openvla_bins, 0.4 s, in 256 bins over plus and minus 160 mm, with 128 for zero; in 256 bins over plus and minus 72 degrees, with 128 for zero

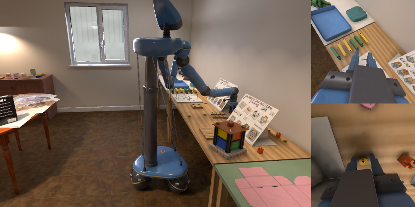R 747 94 1997, -1 95 31, 21 31 -93, 42. L 346 -421 2456, 47 43 77, 79 20 -59, 26. Base. Camera 1523, 1 -95 -31

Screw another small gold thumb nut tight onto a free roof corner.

128 128 128 128 128 128 33 128 128 128 128 128 128 70 128 128 128
